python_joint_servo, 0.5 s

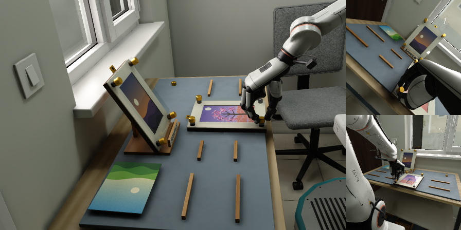R joints -11 -19 136 -17 32 7, 489 88 68, -2 0 -100, 100 6 -2, 14, tips 21 49 176, 33 85 177, 9 82 178, -15 61 80, -31 59 72. Torso joints 327. Base. Camera 647 1109 632, 12 -88 -47, -99 -8 -10
arm.servo_j([-0.189, -0.323, 2.371, -0.303, 0.552, 0.115])
arm.gripper.move(0.014)
arm.move_thumb(0.021, 0.049, 0.176)
arm.move_index(0.033, 0.085, 0.177)
arm.move_middle(0.009, 0.082, 0.178)
arm.move_ring(-0.015, 0.061, 0.080)
arm.move_little(-0.031, 0.059, 0.072)
torso.move(0.327)
base.move(0.000, 0.000, 0.000)

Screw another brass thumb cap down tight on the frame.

arm.servo_j([-0.381, -0.262, 2.317, -0.899, 0.864, 1.004])
arm.gripper.move(0.000)
arm.move_thumb(0.023, 0.059, 0.173)
arm.move_index(0.032, 0.080, 0.176)
arm.move_middle(0.009, 0.077, 0.176)
arm.move_ring(-0.015, 0.061, 0.079)
arm.move_little(-0.030, 0.059, 0.072)
